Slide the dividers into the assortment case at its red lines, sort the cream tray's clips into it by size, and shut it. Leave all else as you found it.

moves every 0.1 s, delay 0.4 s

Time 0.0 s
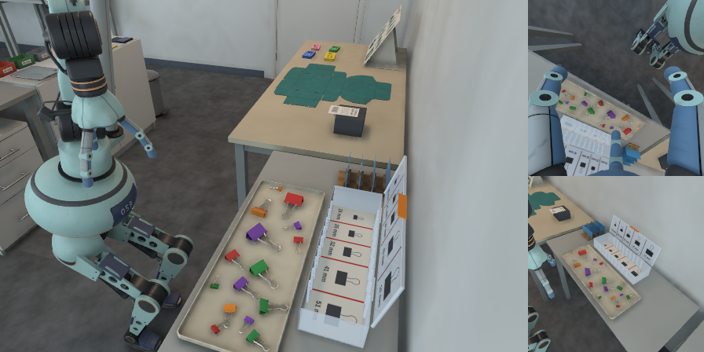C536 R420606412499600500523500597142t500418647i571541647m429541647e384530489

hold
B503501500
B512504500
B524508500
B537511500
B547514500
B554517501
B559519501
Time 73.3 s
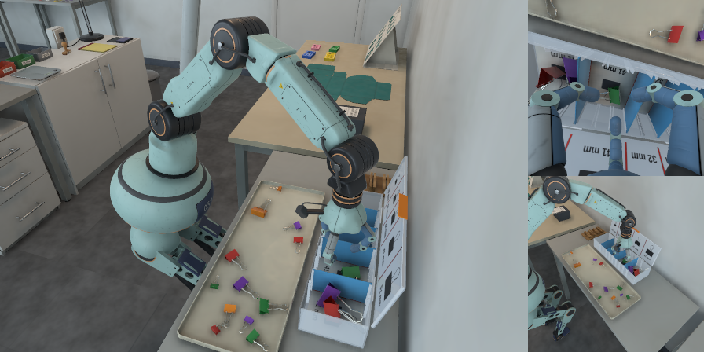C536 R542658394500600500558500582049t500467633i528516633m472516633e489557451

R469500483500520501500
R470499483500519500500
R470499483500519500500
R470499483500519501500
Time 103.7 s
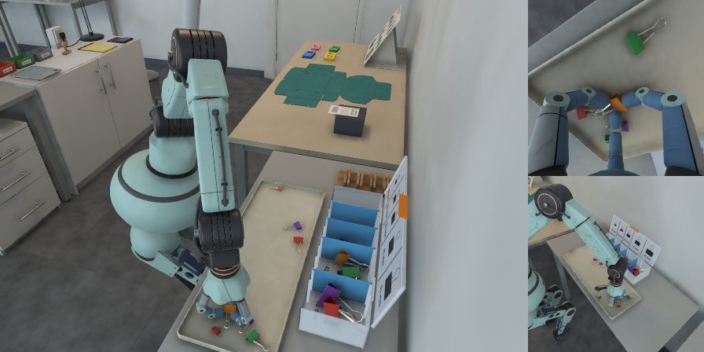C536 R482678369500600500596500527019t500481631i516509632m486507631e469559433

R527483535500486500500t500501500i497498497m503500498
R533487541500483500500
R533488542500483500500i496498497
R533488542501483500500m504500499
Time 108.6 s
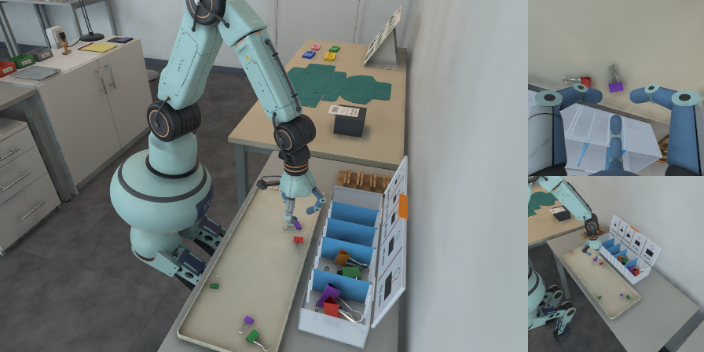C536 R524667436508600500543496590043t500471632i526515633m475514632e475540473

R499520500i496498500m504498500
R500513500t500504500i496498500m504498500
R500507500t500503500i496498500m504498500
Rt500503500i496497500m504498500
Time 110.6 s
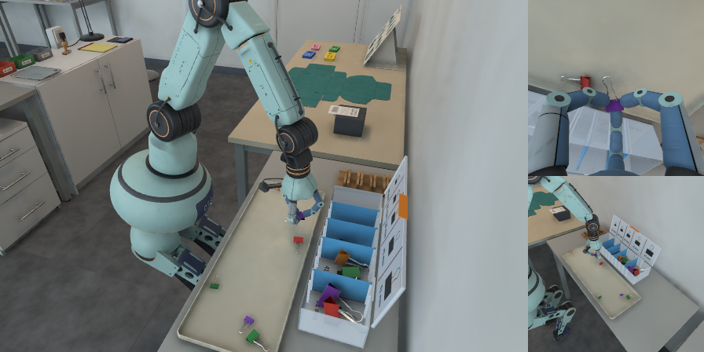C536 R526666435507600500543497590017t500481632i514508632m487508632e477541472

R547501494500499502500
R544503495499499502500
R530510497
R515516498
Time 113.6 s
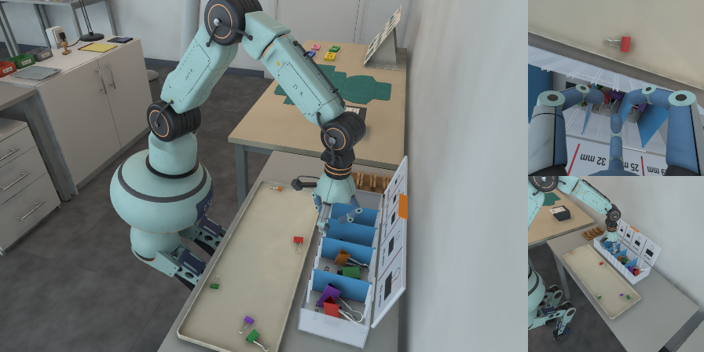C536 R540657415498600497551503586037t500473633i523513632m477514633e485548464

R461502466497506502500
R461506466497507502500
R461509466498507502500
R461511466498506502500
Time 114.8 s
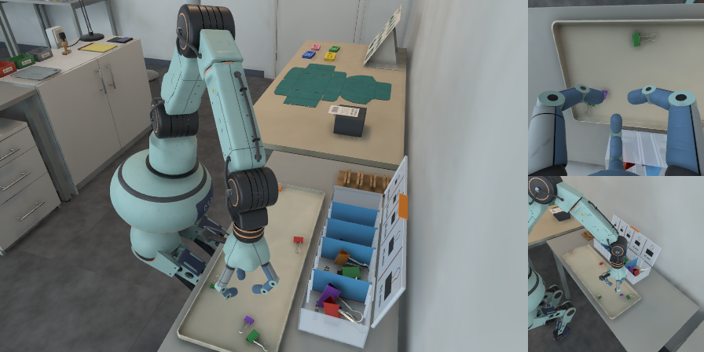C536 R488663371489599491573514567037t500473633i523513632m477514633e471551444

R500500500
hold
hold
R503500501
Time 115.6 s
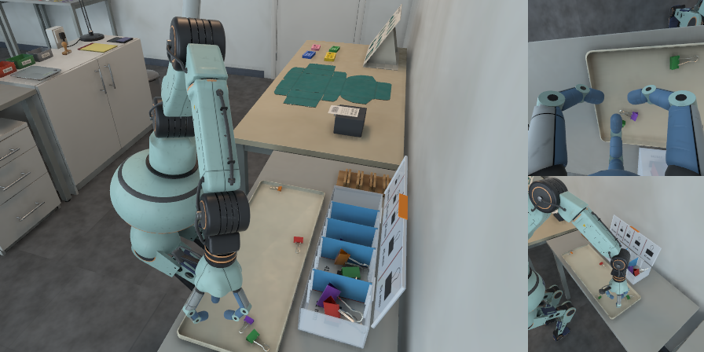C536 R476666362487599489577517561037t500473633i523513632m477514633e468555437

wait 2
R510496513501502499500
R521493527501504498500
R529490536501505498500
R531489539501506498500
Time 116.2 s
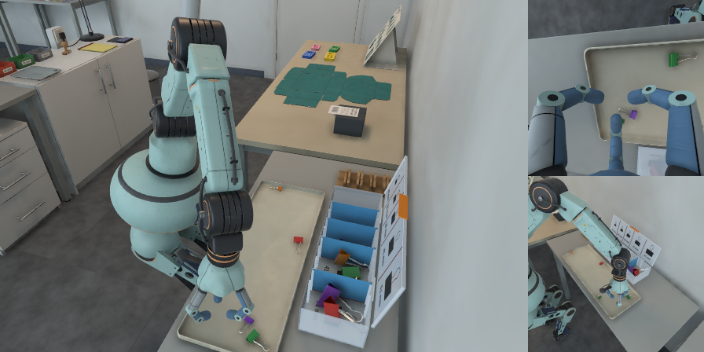C536 R477666362487599489577517561037t500473633i523513632m477514633e469555437

R532489541501506498500
R533489542502506498500
R533489542502506498500
R533489542502506498500
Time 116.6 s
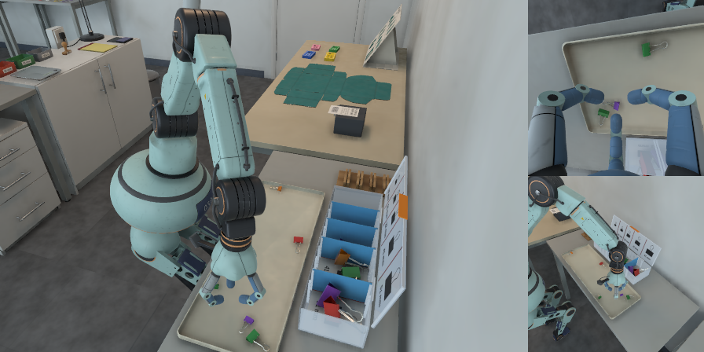C536 R485664371488599491580515557037t500473633i523513632m477514633e471551444

R532489542502507497500
R533489542502507497500
R535490540502506498500
R538491538502506498500
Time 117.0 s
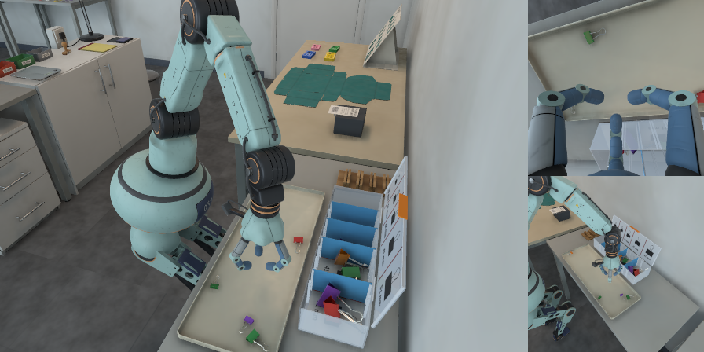C536 R500659390490599493586512550037t500473633i523513632m477514633e473545455

R540494534502506497500
R545495531502507497500
R548498526502507497500
R550500521502506497500
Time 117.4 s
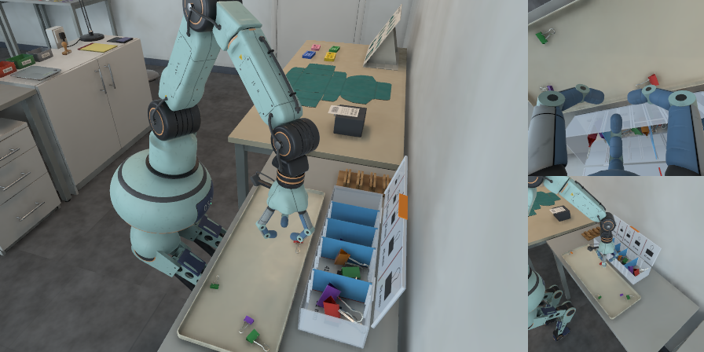C536 R514654408493600495591509541037t500473633i523513632m477514633e475542465

R550501520502506497500
R549501519501506497500
R544501516501505498500
R535501512501504498500
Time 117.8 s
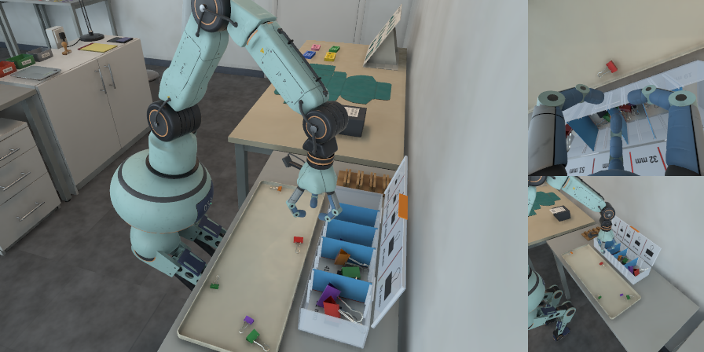C536 R533652421496600497595505532037t500473633i523513632m477514633e480543469

R520500507
hold
hold
hold
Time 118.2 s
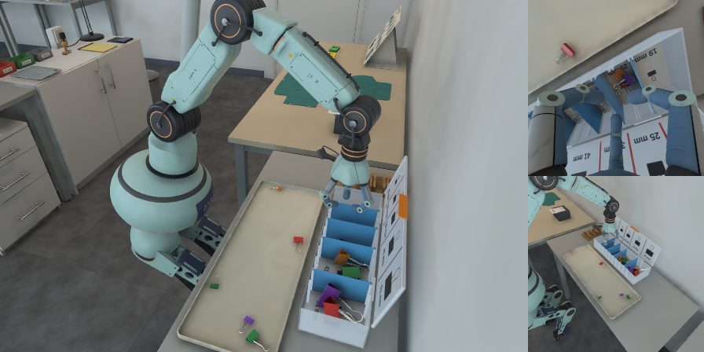C536 R555652429498600499597502524037t500473633i523513632m477514633e489550468

hold
Rt500504500i498499501m502499501
Rt500502502i504502502
Rt500502502
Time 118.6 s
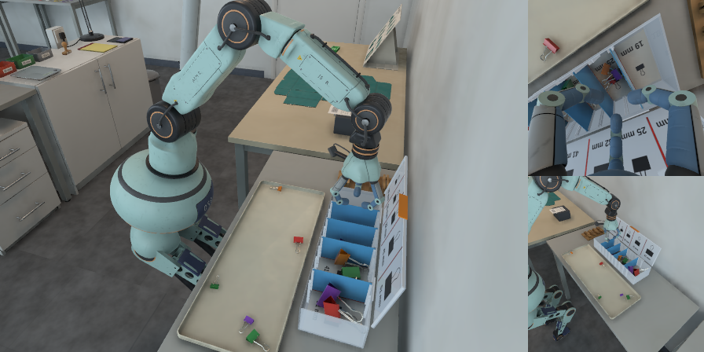C536 R560652431500600500598500522037t500473633i523513632m477514633e492552468

Rt500502502i504502502m502499501
Rt500502502i504503502m502499501
Rt500503502i504503502m502499501
Rt500503501i504503502m502499501
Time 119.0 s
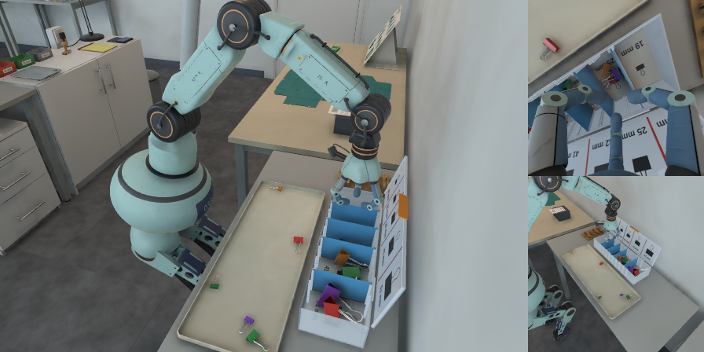C536 R560652431500600500598500522035t500476634i524514634m479513634e492551468

Rt500504500i504502501m502499501
Rt500505500i503502502m502499501
Rt500505499i503501501m502499500
Rt500505499i502501501m502498501
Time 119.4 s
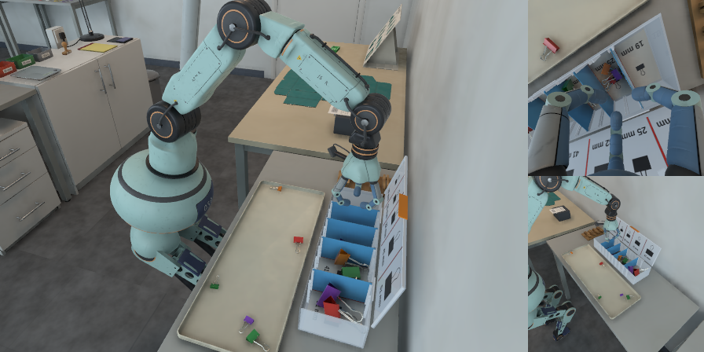C536 R560652431500600500598500522036t500478636i529517636m481512635e492551468

Rt500505499i502501501
Rt500505499i498499501m502499501
Rt500505499i504503501m502499501
Rt500505499i502501501
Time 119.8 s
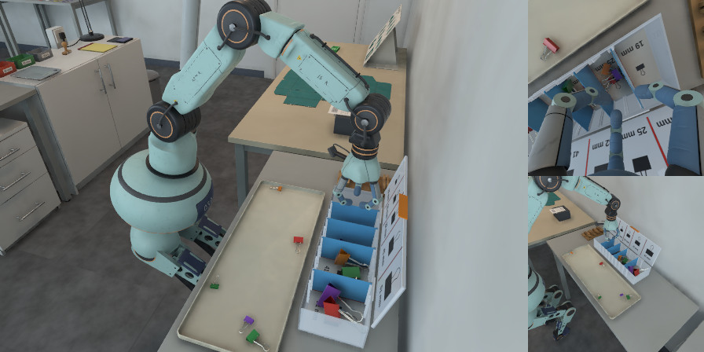C536 R560652431500600500598500522033t500484636i532519638m483511636e492551468

Rt500505499m502499501
Ri501500501
Rm502499501
Ri501501501
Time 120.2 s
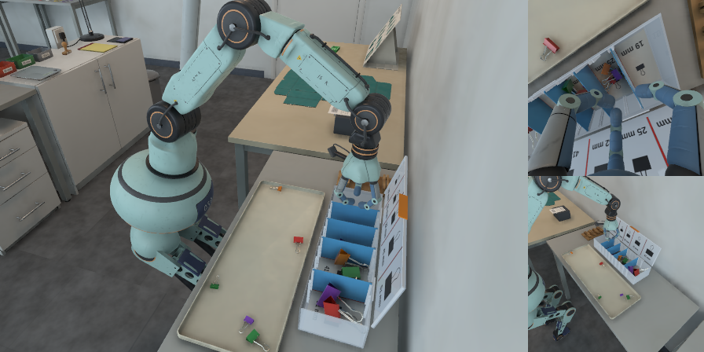C536 R560652431500600500598500522029t500490635i534520639m485509637e492551468

Rm502499500
Ri501501501m502499500
Rm502499500
Rt500500501i501501501
Rm502499501
Ri501500501
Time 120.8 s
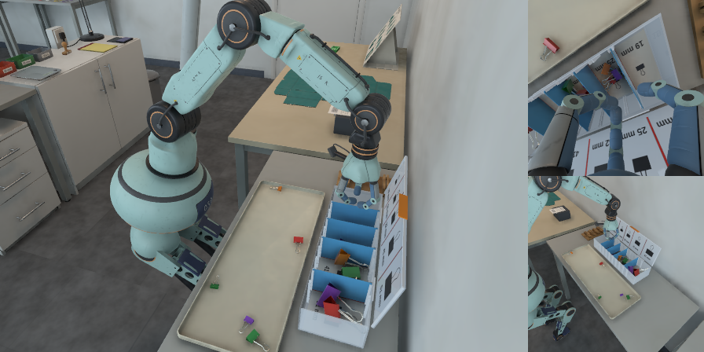C536 R560652431500600500598500522025t500495634i537522641m488507638e492551468

Rm502499500
Ri505502500m502499500
Rt500499500i501501501m502499500
Rt500499501i501501501m502499500
Rt500499502m502499500
Ri501500501m502499500
Rt500499502
Rt500499502i501501501m501499501
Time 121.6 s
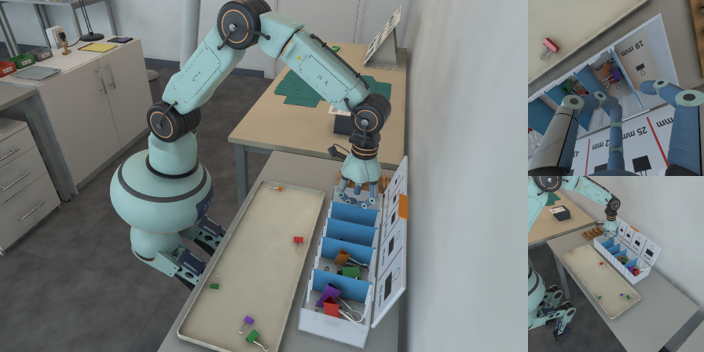C536 R560652431500600500598500522026t500494635i540523642m491506639e492551468

Rt500499503i501501501
Ri501501501m500500501
Rt500499502i502501500m499500501
Rt500498503i502501501
Rt500497503m499500501
hold
Rt500497502i501501500m499501501
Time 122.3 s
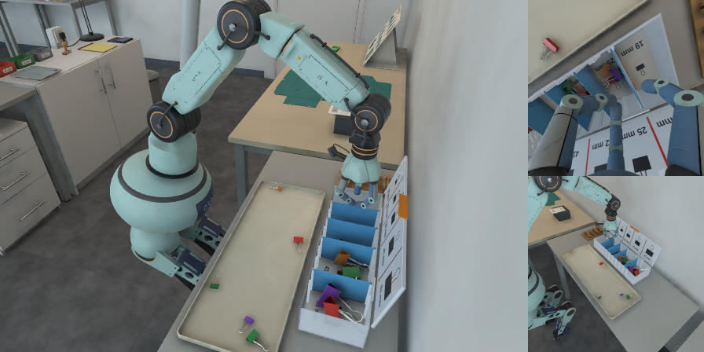C536 R560652431500600500598500522028t500492640i542524644m492505641e492551468

Rt500497502i502501500m499501501
Ri501501501
Rt500498502
Rt500498502i501500501m499500501
Rt500498502i502501501
Rt500499501
Ri502501500m499501501
Ri502501500
hold
Rm499501501
hold
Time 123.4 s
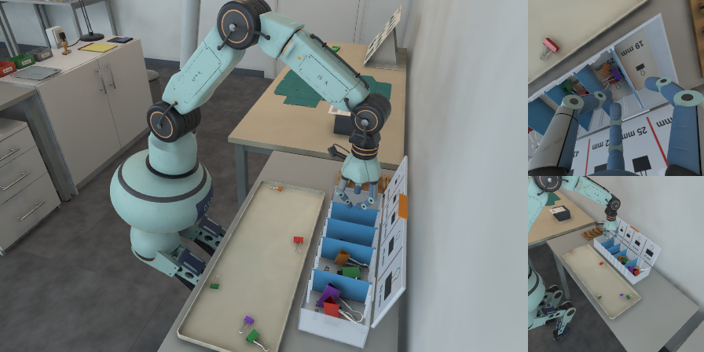C536 R560652431500600500598500522040t500485647i548528646m489506644e492551468

Ri505503500
Rm499500501
hold
Ri504502500m499500501
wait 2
Ri502501500
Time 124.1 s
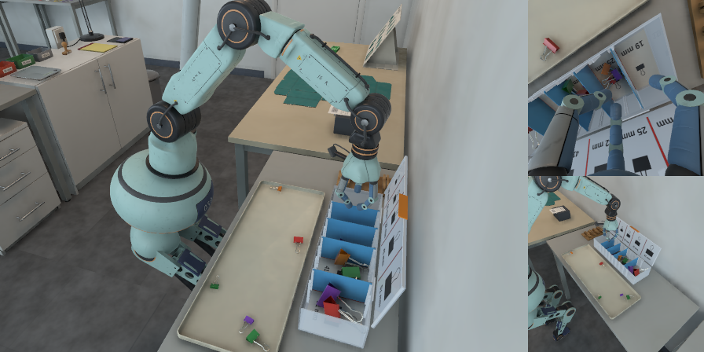C536 R560652431500600500598500522045t500485647i553531647m487507646e492551468

Ri502501500
Ri502501500
hold
Ri501501500
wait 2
R504502501499503494500
R508505502497506489500
R508508502496507486500
R508511502496507484500
R506517500497507485500
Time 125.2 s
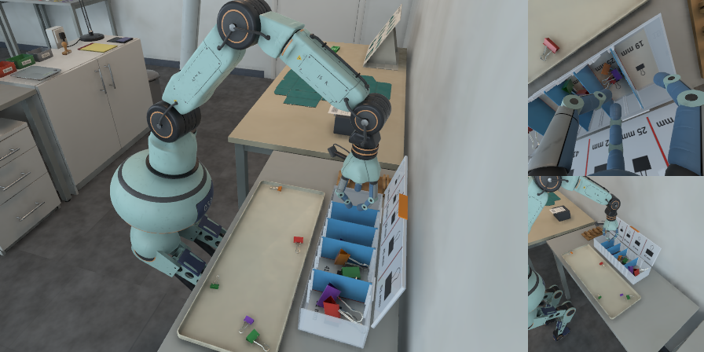C536 R560652431500600500598500522049t500485647i558534647m486507647e492551468

R505524499498507487500
R505528498498505490500
R505529498499503493500
R503522499
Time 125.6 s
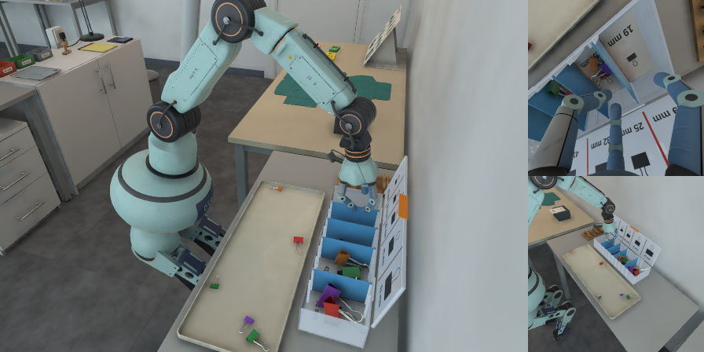C536 R564656432519598494597481513049t500485647i558534647m486507647e488548471

R502515499
R500507501499497502500
R498503502499494505500
R495501503499491508500
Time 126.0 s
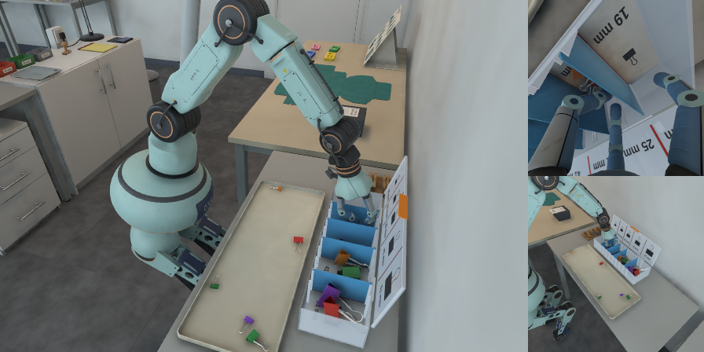C536 R566667431533594489594467506049t500485647i558534647m486507647e490550469

R492502504500488511500
R491501504500487512500
R490501504501486512500
R491501504501485511500
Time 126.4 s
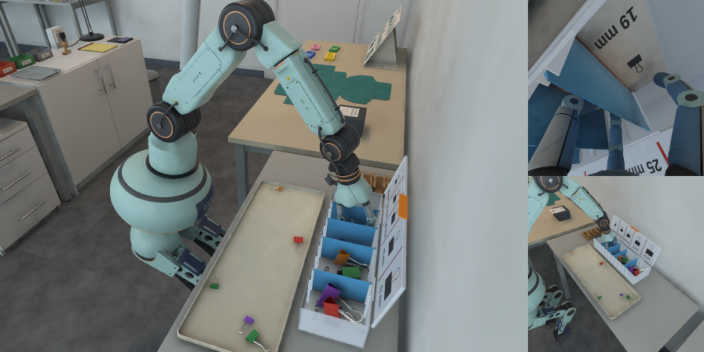C536 R566671431531594490595470510049t500485647i558534647m486507647e493552468

R491502504501485509500
R492502505501485507500
R494500504500487505500
R497499502500493503500t500499500
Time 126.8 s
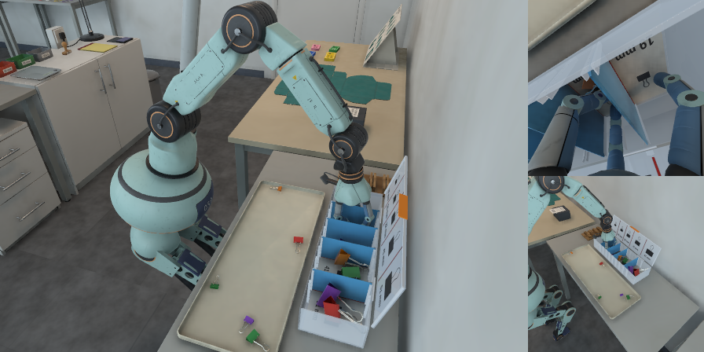C536 R562672433516599495595486528049t500485647i558534647m486507647e494554468

R500497500500500501500
R504491498500508500500
R508483496501514498500
R511474494501516498500
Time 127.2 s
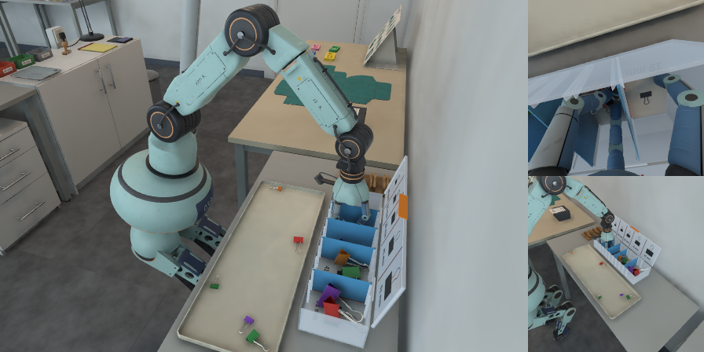C536 R558673435506600498587496549049t500485647i558534647m486507647e496555467

R511469494501515499500
R507480496501509500500
R502493499500503500500
hold
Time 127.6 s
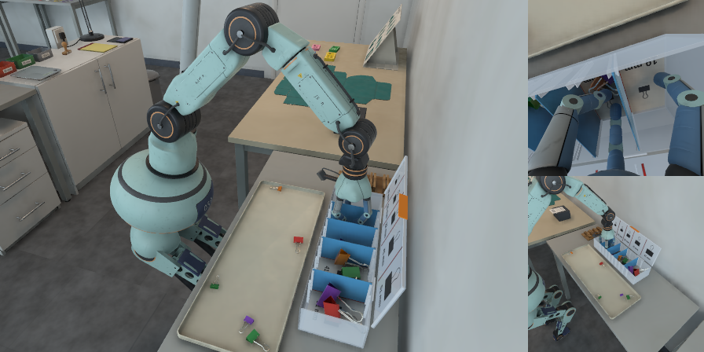C536 R560669434506600498591495540050t500484647i558534647m486507647e495554468

R500500500
hold
hold
R500510500503504497500
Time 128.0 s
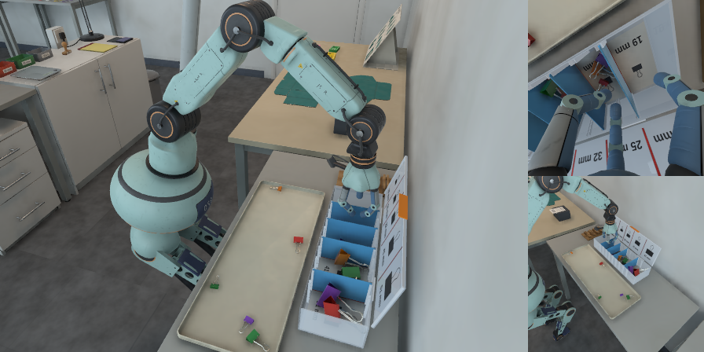C536 R563660432507600498596494527050t500484647i558534647m486507647e493553468

R499521501505508495500
R499526501506509496500
R500525502505507498500
R500520502
R499513502
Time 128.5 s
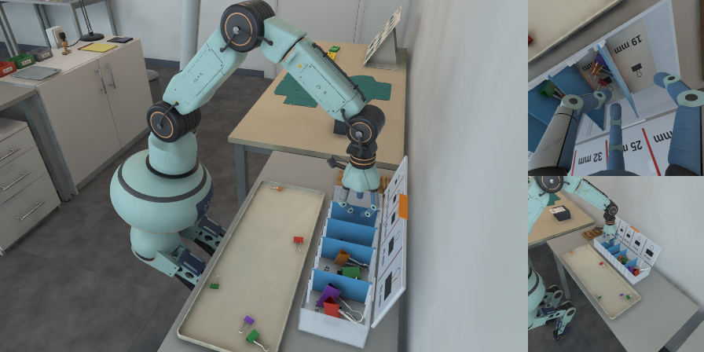C536 R563661433508600499597492524050t500484647i558534647m486507647e494553468

R499507501
R500504500t500501500
Rt500499501
Rt500497502
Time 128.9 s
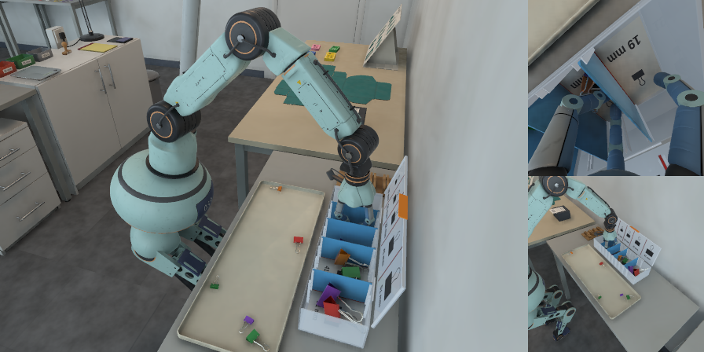C536 R563672433512599505598487514050t500484647i558534647m486507647e496557465

Rt500495503
Rt500493503
Rt500491504
R499502501500498500500t500489504
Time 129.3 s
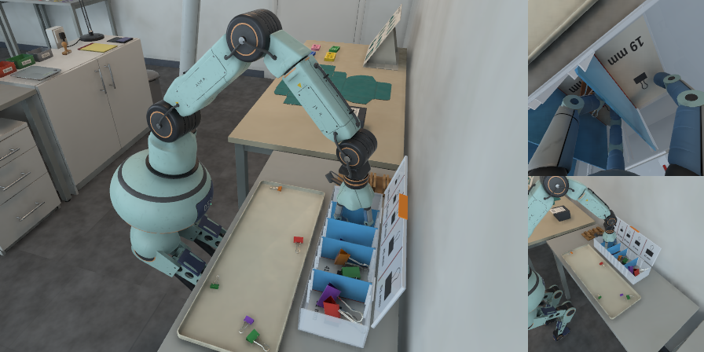C536 R563673434512599505598487514048t500487646i558534647m486507647e497557464

R497501501500495500500t500488504
R494502501500490500500t500489503
R492502502499486501500t500491503
R491503502499484501500t500493502
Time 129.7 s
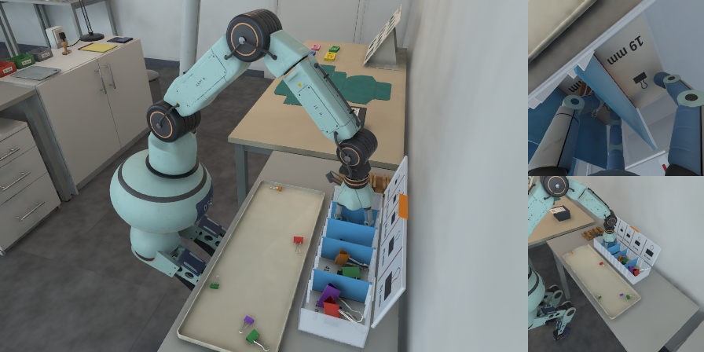C536 R563673434512599505598487514048t500486646i558534647m486507647e497557465

R491503502499484501500t500494502
R493503501499487502500t500496502
R495503501500491502500t500496502
R497501501t500496503
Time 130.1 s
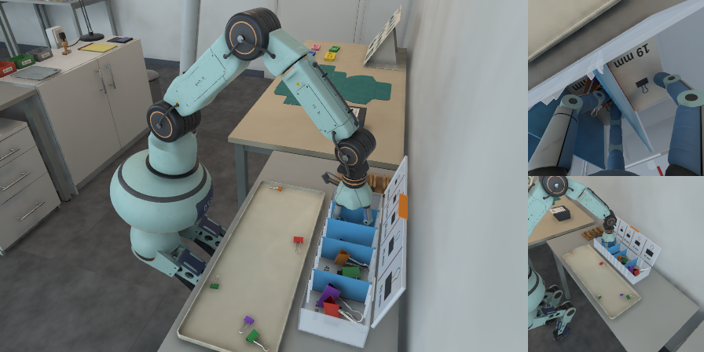C536 R561673434511599505595487527050t500484647i558534647m486507647e496556465

R499497500500500501500
R503490498500505501500
R507483496500510502500t500498501
R508478493499513503500t500502499
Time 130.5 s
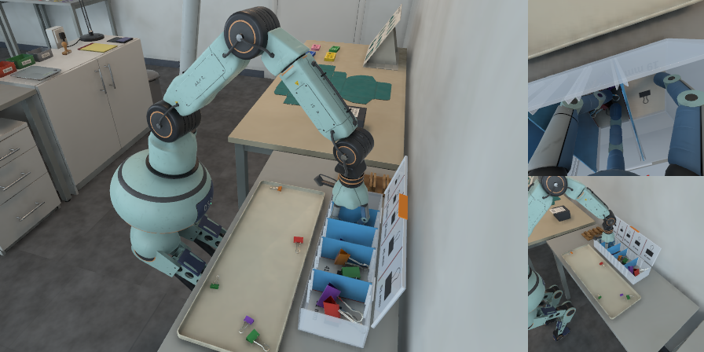C536 R558673435509599506589490545049t500485646i558534647m486507647e496556465

R507478492498514504500t500503498
R507483492497514505500
R507490492497513505500
R505495495498509503500
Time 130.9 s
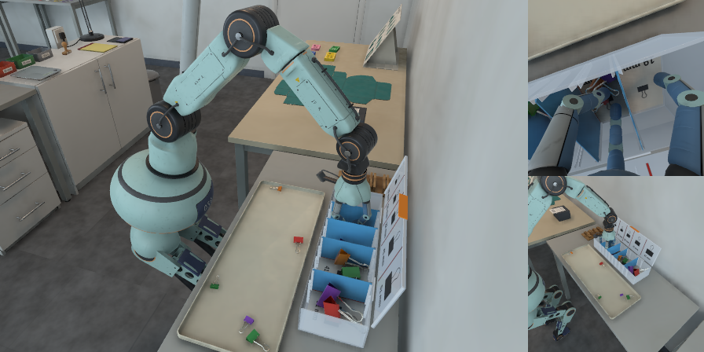C536 R560669434507600506592491539051t500481649i558534647m486507647e495555465

hold
hold
hold
Rt500496499m503499500
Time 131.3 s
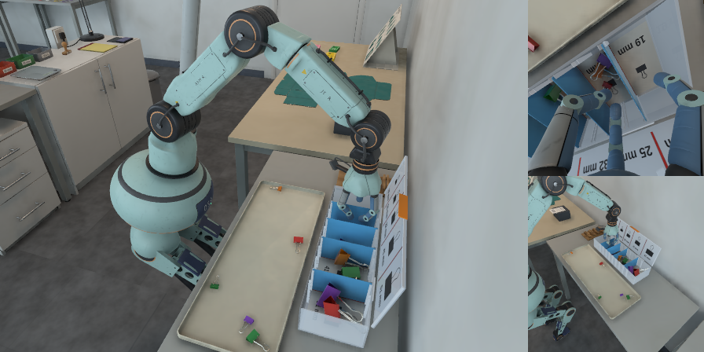C536 R562662430501600501598499519049t500484647i558534647m486507647e496556466

hold
Rm503498500
Rt500495499m503498500
Rt500495500m503498500
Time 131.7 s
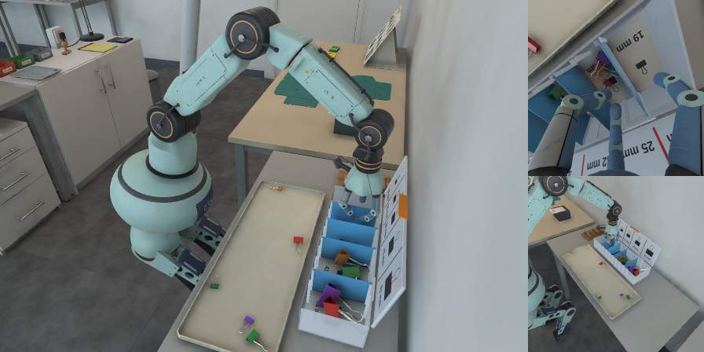C536 R563661430500600500599500516049t500484647i558534647m486507647e496556466

Rt500494500m503498500
Rt500493501
Rt500493501
Rt500492501m501500500
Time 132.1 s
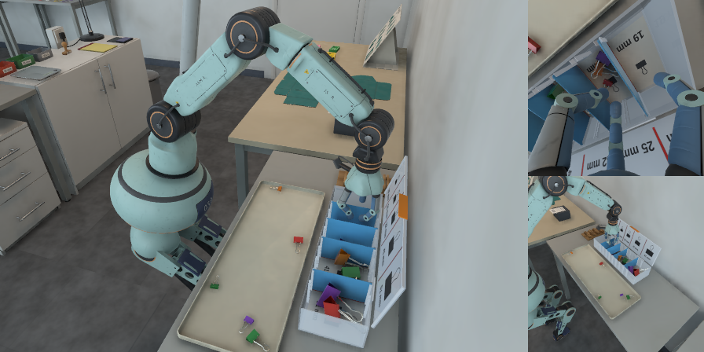C536 R563661430500600500599500516051t500478645i558534647m490505647e496556466

Rt500493500
Rt500494500
Rt500496500
R501502500
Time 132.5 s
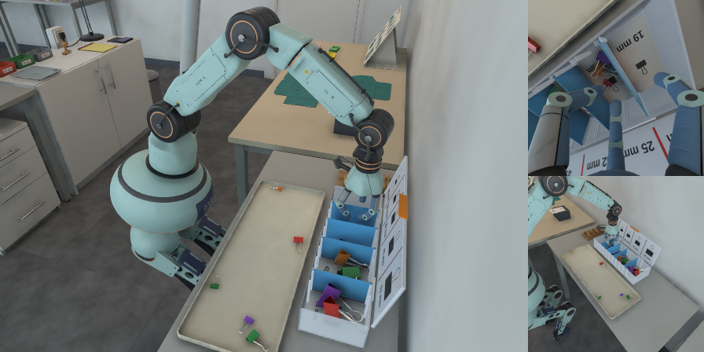C536 R563661430500600500599500516054t500470646i558534647m492504647e496556466

R503509503499500496500
R505516506499500493500
R503519507501499492500
R501520506502498493500
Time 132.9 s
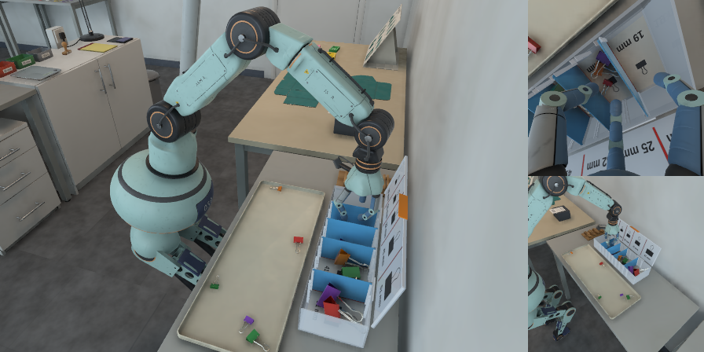C536 R563661430500600500599500516059t500463647i558534647m493504647e496556466

R500517504
R499512502501498499500
R497507502500495501500
R495503502500493502500
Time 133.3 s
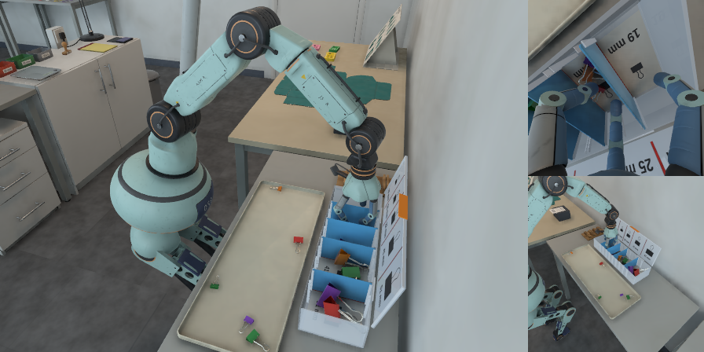C536 R565668432510600501598490517059t500463647i558534647m493504647e497556466

R494503502500492502500t500497501
R493503502500491503500t500495501
R493502502500491502500t500492502
R493502502500491501500t500489502
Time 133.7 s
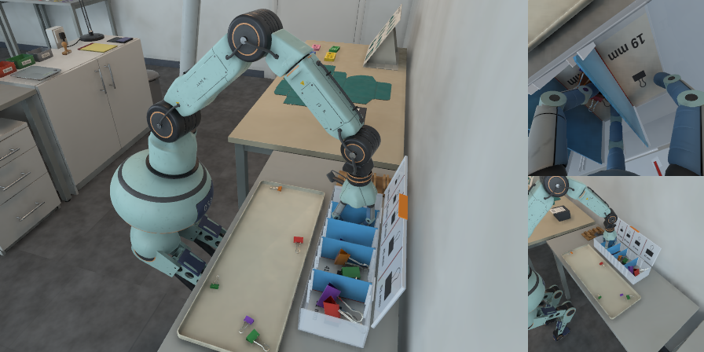C536 R564672434510599502597490524058t500465646i558534647m493504647e498558465

R494502501t500488502
R497501500t500489502
R502497499501503500500t500490501
R505491497501506501500t500492501
